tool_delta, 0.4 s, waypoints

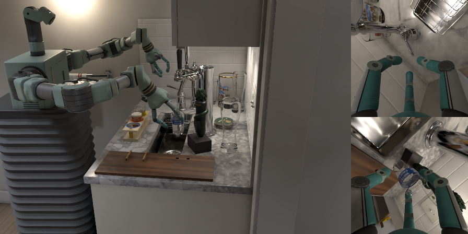R -16 513 1303, 60 79 17, 76 -62 22, 67, tips 0 -53 146, 32 14 153, -33 16 153. L -81 459 1847, 44 88 16, -44 37 -82, 37, tips 0 27 146, 23 -14 146, -22 -13 146. Base. Camera 678, -1 37 93, 100 2 0

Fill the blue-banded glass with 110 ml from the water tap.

R618484481501511488485t500499500i487498497m514497498 L500499513500500500505t500502501i502499501m497498501 B500500500
